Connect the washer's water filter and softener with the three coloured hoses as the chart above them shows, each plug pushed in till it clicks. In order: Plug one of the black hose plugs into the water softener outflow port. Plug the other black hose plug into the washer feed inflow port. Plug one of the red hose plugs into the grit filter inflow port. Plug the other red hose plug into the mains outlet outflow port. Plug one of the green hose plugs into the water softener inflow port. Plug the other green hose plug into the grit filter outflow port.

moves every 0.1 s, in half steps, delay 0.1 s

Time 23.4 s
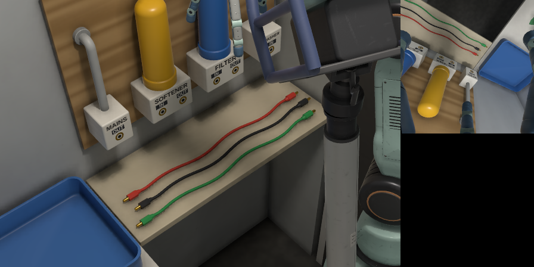C546 R498672488500600500422500438142t500418647i571541647m429541647e567646450

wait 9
R498504499t500501500i499500500m501500500
R486520498499498502500t500512500i490494500m510494500
R472540497499496504500
R459558497500492506500t500510499i491495499m509495499
R449572496499490508500t500507499i491495499m509495499
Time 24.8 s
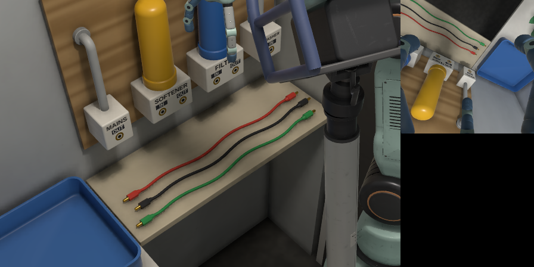C546 R492680487497600500424498435123t500430647i560535647m440535647e566646450

R444584497499488510500t500506500i490495500m510495500
R442588498498486512500t500505500i490494500m510494500
R441592500500484513500t500506500i489494500m511494500
R442594503500482515500t500507500i490494500m510494500
R444596503500482515500t500508500i490494499m510494499
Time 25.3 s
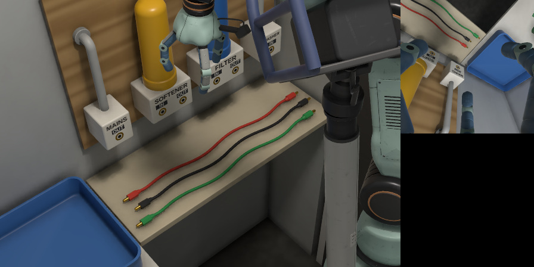C546 R476704487488599498434490425093t500441646i545526647m455526647e562647452

R446596506500482515500t500509500i490494495m510494495
R447596508499482516500t500509500i490494491m510494491
R449596509499482516500t500509500i489493488m511493488
R450600511499482516500t500512495i496497494m504497494
R450600511500482515500t500512491i496498495m504498495
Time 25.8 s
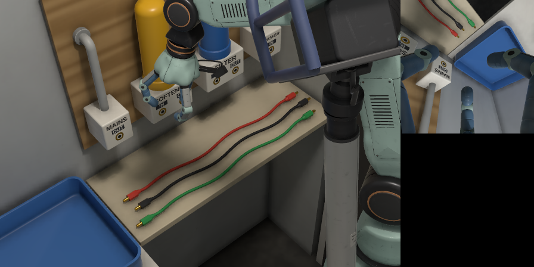C546 R461731489475597493450481415058t500456645i529516635m471516635e552650457

R453598514500484515500t500512489
R455598515500484515500t500510494i496498497m504498497
R457598518498486512500t500510500i488493494m512493494
R456598519499488510500t500498502i501500500m499500500
R461588517501490509500t500498496i503502501m497502501
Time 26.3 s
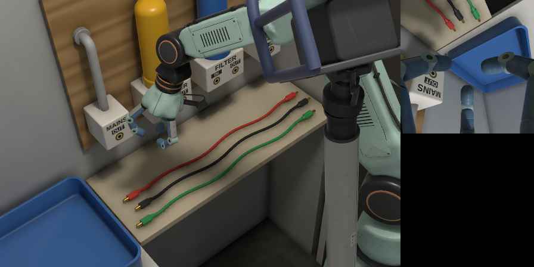C546 R448757493467594487465476410036t500471637i521512630m479512630e537658466

R468574515501494509500t500498495
R477556512
R484542510499498502500
R492524506
hold
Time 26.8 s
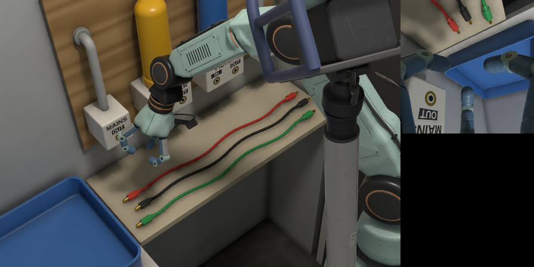C546 R442771496464592486469474408045t500469632i526515632m474515632e528665471

R500500500
hold
hold
R500508500e501508498
R503522499e503522499
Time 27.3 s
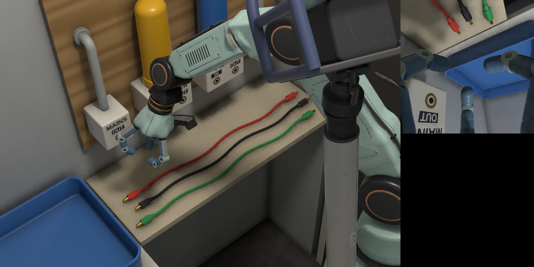C546 R442772496464592486469474408045t500469632i526515632m474515632e528666471

R503536497e503538497
R501542498e503546499
R498548499e500548500
R499548502e499546502
R499544502e500544500
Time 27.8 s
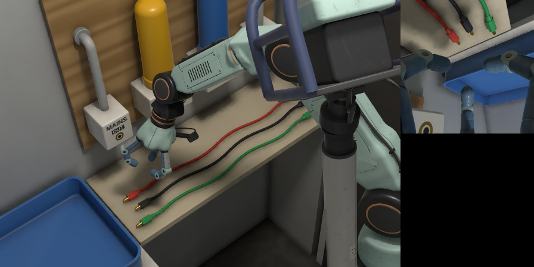C546 R442783495464592486469474408045t500469632i526515632m474515632e528675471

R499538502e502542501
R500538500e502542501
R500538500e500540500
R500540500e500540500
R497540501e499540502
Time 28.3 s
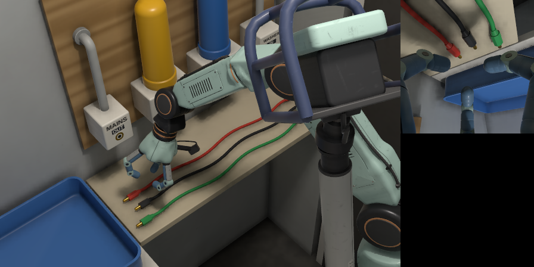C546 R442795495464592486469474408045t500469632i526515632m474515632e529689471

R497542501e499540502
R500540500e499538502
R500538500e502536501
R500534500e502536501
R500526500e506534500
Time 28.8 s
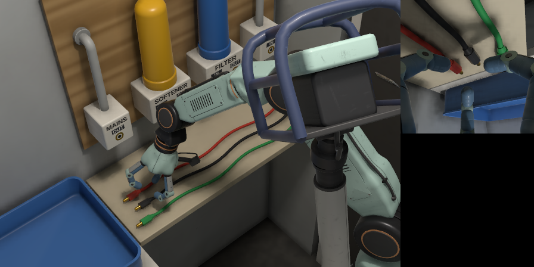C546 R442806496464592486469474408045t500469632i526515632m474515632e529699472

R500514500e507520498
hold
hold
R500502500
hold
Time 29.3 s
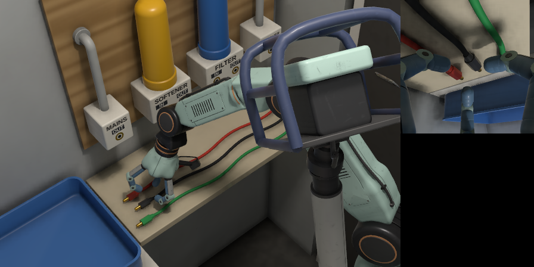C546 R442808496464592486469474408045t500469632i526515632m474515632e529702472

Ri500500501m500500501
R498506499t500504500i496498501m504498501
R492516499
R488526498t500504500i496497500m504497500
R490532499t500505500i495497499m505497499
R494528500502498501500i495497500m505497500
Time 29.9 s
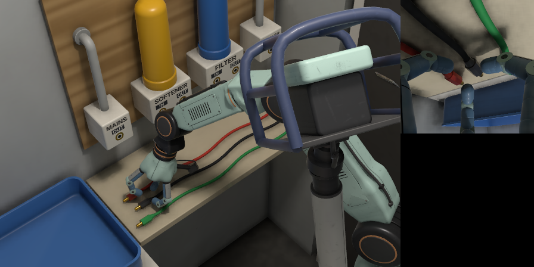C546 R440812495464592486469474408034t500474632i522512633m478512633e526705473

R498522499t500503500i496497500m504497500
R500514500500500500500t500503500i496498500m504498500
R500508500t500503500i495497500m505497500
R500508500t500504500
Rt500504501i500500499m500501500
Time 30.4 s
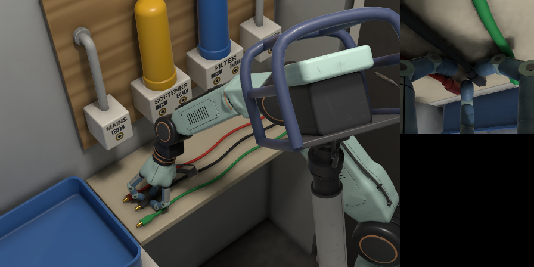C546 R440815496464592487470475408023t500480632i517509634m483508633e525706474

R499508497t500504500i500500499
Rt500504500
R501508498t500504501
R501508498t500504501
Rt500504501
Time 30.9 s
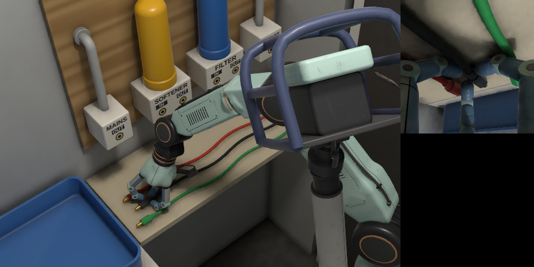C546 R440816496464592487470475408020t500486632i517510633m483510633e525706474

Rt500504501
Rt500504501
Rt500504500
Rt500504500
R499506497t500500499i499500500m501499499
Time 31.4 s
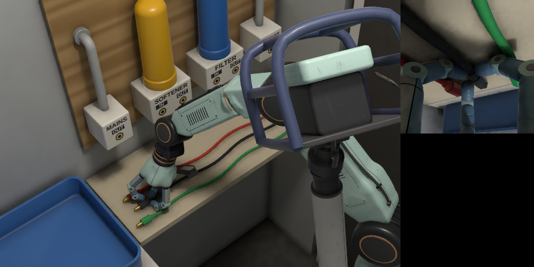C546 R440816496464592487470475408016t500492633i517510632m483510633e525706474

Rt500507494i489494493m512493492
Rt500513489i481489485m520488484
Rt500517486i477486480m523487480
Rt500515488m517492487
hold
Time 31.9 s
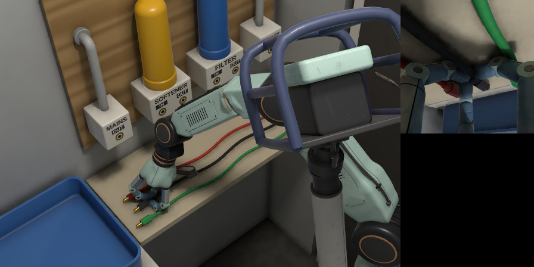C546 R440817495464592486470475408005t500496630i513510630m491503628e524706474

Ri478485482
Rt500515488m517492485
hold
hold
R506496500500504500500i477484481
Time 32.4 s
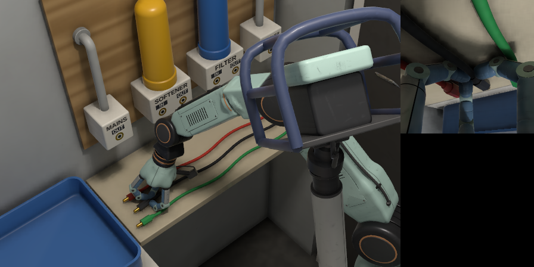C546 R440817495464592486470475408004t500496630i513510631m491503629e524706474

R515486500500510500500
R522474503499516502500t500514489i479485483m516493486
R530466505497522501500t500511492i483488488m512495491
R536462505496528499500
R540458507498532499500
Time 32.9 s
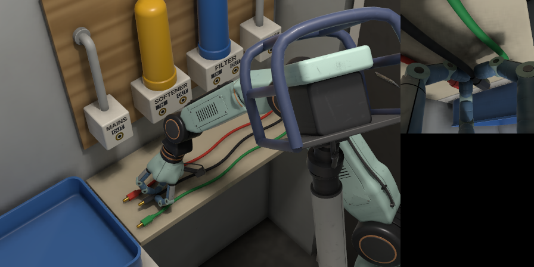C546 R446811496462592490457473414004t500496631i513510631m491503629e530702472

R539458508497536501500t500513491i481487486m513494489
R539460510496538501500t500512491i482487487m512495490
R536462512496538499500t500513490i481487485m514494488
R536464514498536499500t500514488i479485482m516493486
R534466513498536499500t500516487i477484480m518492484
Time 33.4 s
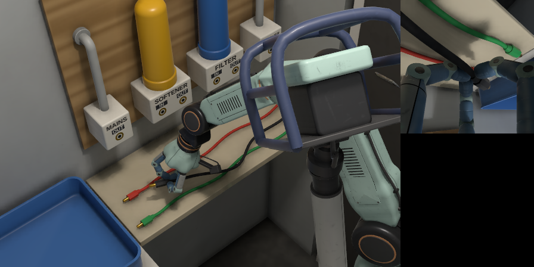C546 R457799499460592503428471437004t500496631i513510632m491503630e545691465

R531466514496538501500t500517486i476484479m519491483
R530468518496538501500m519491482
R529468520498538499500t500515487i478484481m517492484
R529468520498538499500t500513489i480485484m515493487
R529468522496538499500t500512491i482486486m513494489
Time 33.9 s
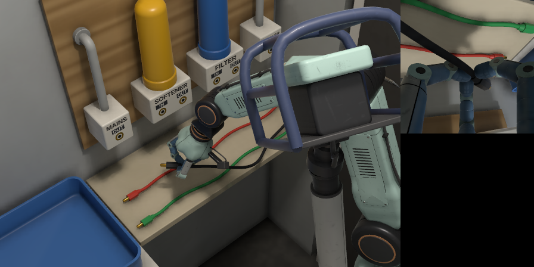C546 R465790504462592514411468467004t500497631i513511632m492504630e554687460

R527468526496538499500
R525468527497536501500
R524468529497538501500
R523468533498538499500
R522468536498536499500
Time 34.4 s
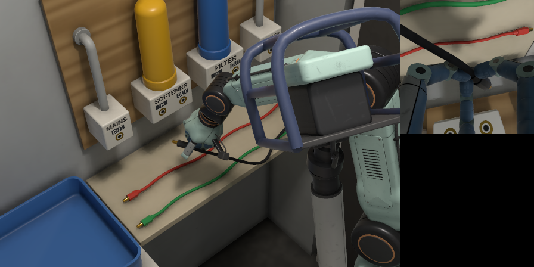C546 R473781512468592524406467501004t500497632i514510632m492504630e559685457

R522466543496538499500
R520466542496534501500
R515470538498528499500
R513474531500522500500i481487486
R508482526500516500500
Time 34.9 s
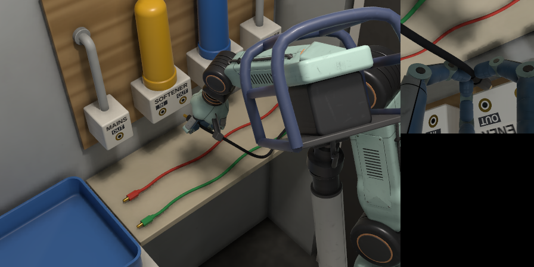C546 R478772523475592529410467529004t500497632i514510632m492504630e560685457

R505488516500510500500
R502496507
hold
hold
R498500499500502500500
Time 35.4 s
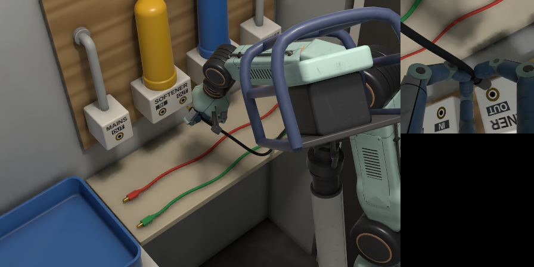C546 R479771525477592530411467533004t500497632i514510632m492504630e559685457

R494496504500506500500
R490494511500510500500
R487496513502514501500
R487496513502514501500
R491496510
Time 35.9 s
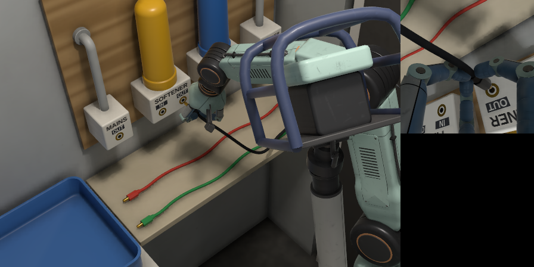C546 R477770528479592533415466541004t500497632i514510632m492504630e557686459

R493498508
R493500508
R493500508
R493500508
R496500507
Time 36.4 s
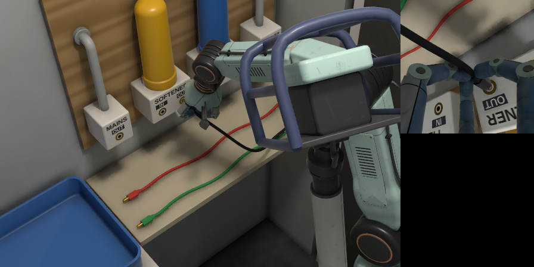C546 R475770530480592533415466541004t500497632i514510632m492503630e555687461

Rt500513489i480486484m514493487
Rt500515488i478485482m516492485
Rt500516486i476484480m518491483
Rt500517485i475483478m519490481
R497500503
R494500506
R493500510
R493500510
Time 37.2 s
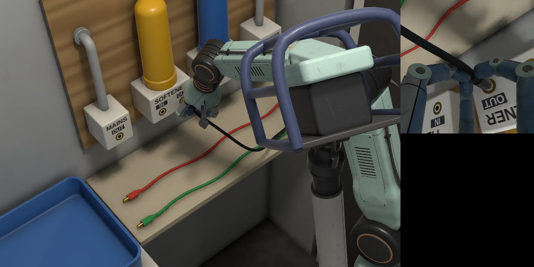C546 R474770531479592533415466541004t500497632i513510632m492503630e554687461

R491500510
R490500511
R489500513
R487502515
R484502518
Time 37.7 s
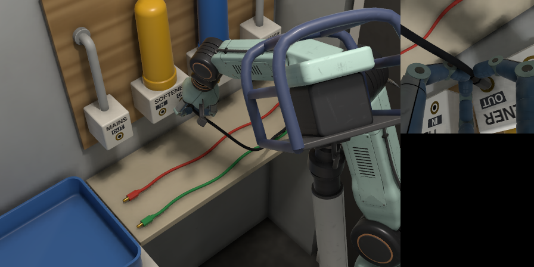C546 R473769532480592533415466541004t500495631i514509632m492502630e552688462

R486502518
R497502501m519492482
hold
hold
hold
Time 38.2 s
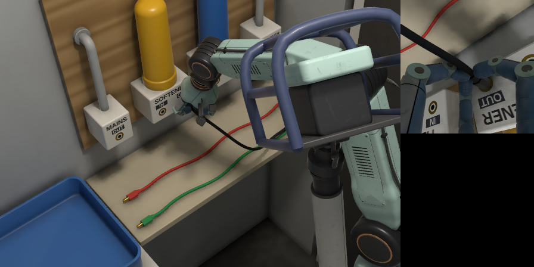C546 R473769533479592534415466541004t500496632i513509632m492502630e553688462

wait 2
R500502500
R503502497
R504502495
Rt500515488i479486483m516493485
Rt500514489m515493486
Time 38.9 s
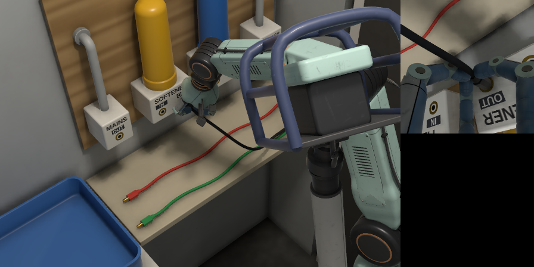C546 R473769532479592534415466541003t500497632i513510632m492503631e553688462

Rt500516487i477484481m517491483
Rt500516486i477484480m518491482
R501502498t500507492i484488487m510495489
R500500500t500489499i500497496m495504498
Rt500476502i512505501m483511502
R503498497t500473502i514507502m482512504
R504494495t500478501i513507502m484511504
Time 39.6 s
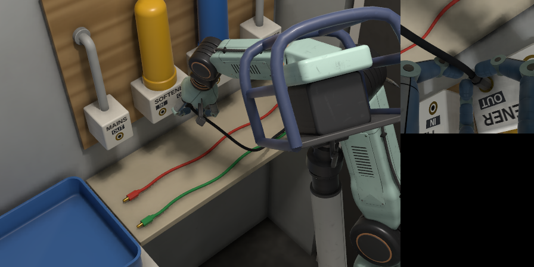C546 R473769532480592533415466541033t500476633i522513632m479511632e553688462

R504490495t500492500i506503501m493505501
R504478493t500500499i501501500m498502500
R508466494t500502500
R521460499
R539460508
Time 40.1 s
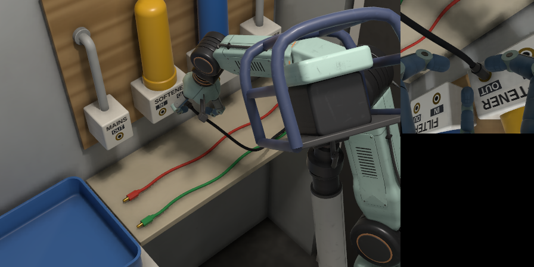C546 R476763531479592533415466541047t500468633i527516633m473516633e556686459

R567482521501502496500
R590510535504502495500
R596534541504502493500
R597548546505502491500
R592556548506502489500
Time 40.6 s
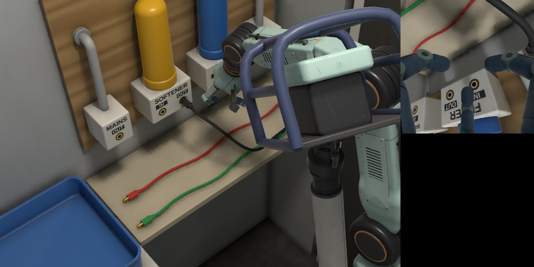C546 R499766540484592536414469541047t500468633i527516633m473516633e563684455

R588562552506502489500
R583566554506502489500
R585572557506502489500
R578570557506502489500
R575570560506502487500
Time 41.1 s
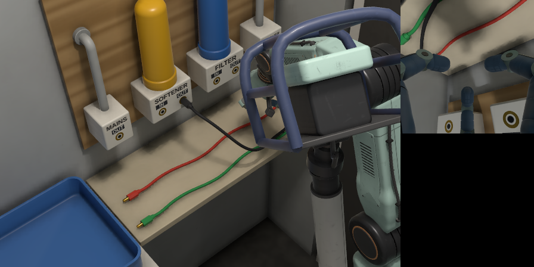C546 R522784555493591540412475541047t500468633i527516633m473516633e561686462

R571570567508502488500
R568568570507502490500
R566564576505502491500
R563558579505502491500
R554546574505502491500
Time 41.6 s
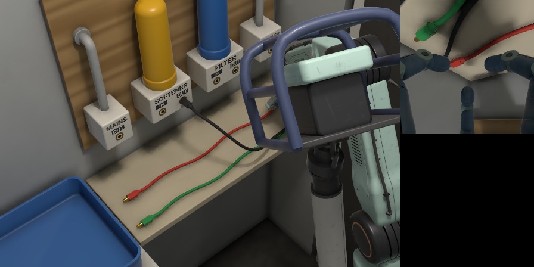C546 R541802575502590544411481541047t500468633i527516633m473516633e558694480

R544532565504500493500
R533520553504500495500
R521510538
R512504523
hold
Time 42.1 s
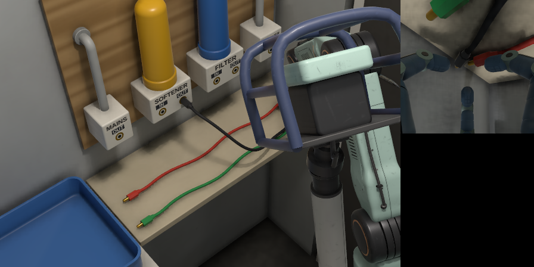C546 R550807587505589546410484541047t500468633i527516633m473516633e558700490

hold
hold
R496510501498496499500t500504500i495497500m504497500
R493520502496490499500
R495528503494490498500i495497500m504497500
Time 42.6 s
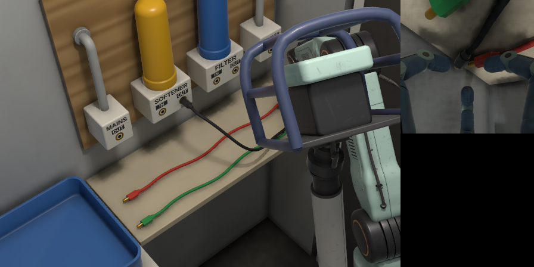C546 R549809587504589545409485538040t500471633i524514633m475514633e558701491

R497532501496494501500t500506500i495497500m504498500
R497528501497496501500i495497500m505498500
R500520500i495497500m505498500
R500512500t500503500i495497500m504497500
R500506500t500503500i495497500m504497500
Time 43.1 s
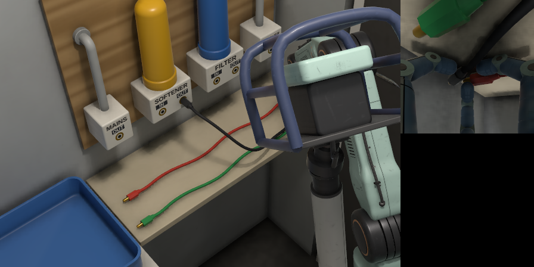C546 R548815588502590543408485536026t500478633i516510633m481510633e557703495

Rt500504500i496497500m504498500
R500504500t500504500i496497500m505498500
R500504500t500504500i496497500m505498500
R500504500t500499500i496497500m500500499
R500506500i496497500m499500499
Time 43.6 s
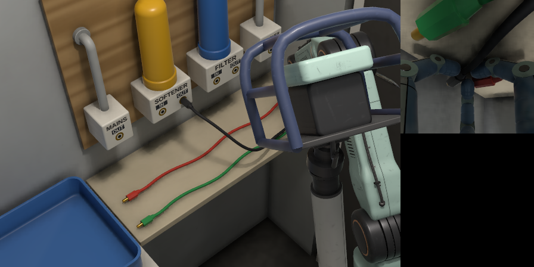C546 R548816588502590543408485536016t500482633i510506633m486509633e557704495

Ri496497500
Ri496497500
Ri496497500
Ri496497500
Ri495496499
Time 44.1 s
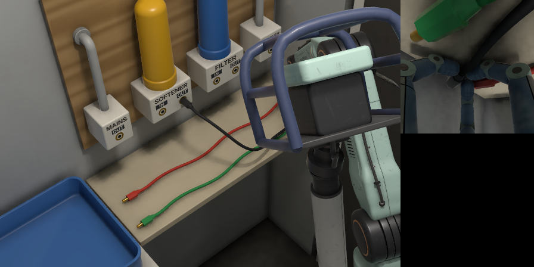C546 R548816588502590543408485536013t500481632i505504633m485509632e557704495

Ri495496499
Rt500508497i491494492m509495495
Rt500515492i484490482m518490487
Rt500520486i479487473m523486479
Rt500519487m518487483
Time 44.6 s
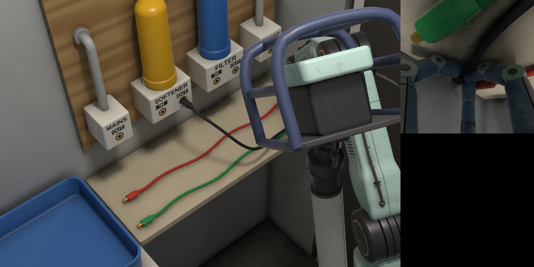C546 R548816588502590543408485536004t500484631i502502631m491507629e557704495

Rt500516490i481487479m516489486
Rt500515491i482488481m515489487
R498488499i482488482m514490487
R495472496t500516490i480487479m516488485
R494452494t500513492i483489484m513490489
